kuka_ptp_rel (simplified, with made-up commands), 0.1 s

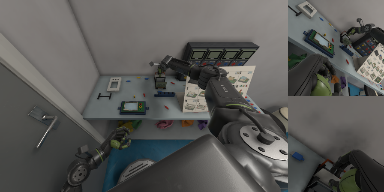R joints 74 46 -87 53 57 -45 48, 663 -451 68, 5 -2 -100, 90 -42 6, 13, tips 15 33 124, 24 61 126, 6 60 125, -10 40 66, -22 39 59. L joints -17 20 -25 132 57 -49 48, 258 -45 116, -27 -94 -19, -94 22 25, 10, tips 17 -29 106, 18 -65 108, 6 -43 74, -10 -40 66, -21 -39 60. Torso joints 431. Base. Head -25 49. Camera 91 -34 596, 59 -27 -76, -42 -91 0

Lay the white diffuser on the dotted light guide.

R: GRIP(12.4)
R: SET_thumb({thumb_x 0.0, thumb_y 2.4, thumb_z -0.1})
R: SET_index({index_x 0.0, index_y -3.0, index_z 0.0})
R: SET_middle({middle_x -0.1, middle_y -2.3, middle_z -0.5})
L: GRIP(10.0)
